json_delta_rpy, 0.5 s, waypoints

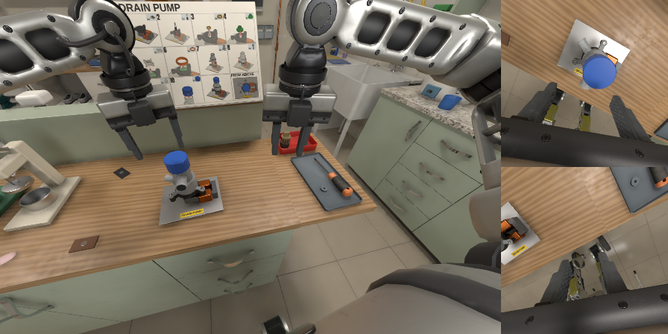R 353 -197 251, 0 0 -100, -41 -91 0, 40. L 471 60 239, 0 0 -100, 17 -99 0, 78. Base. Head -20 44. Camera 117 -29 467, 68 -25 -69, -34 -94 0

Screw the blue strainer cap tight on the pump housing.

{"right": {"position": {"x": -0.4, "y": 0.5, "z": 0.3}}, "left": {"position": {"x": -129.9, "y": 90.7, "z": 32.1}, "rotation": {"roll": -0.2, "pitch": 0.2, "yaw": 33.4}}, "base": {"forward": -0.2, "left": 0.0, "turn_left": 0.0}, "head": {"pan": 0.1, "tilt": 0.0}}
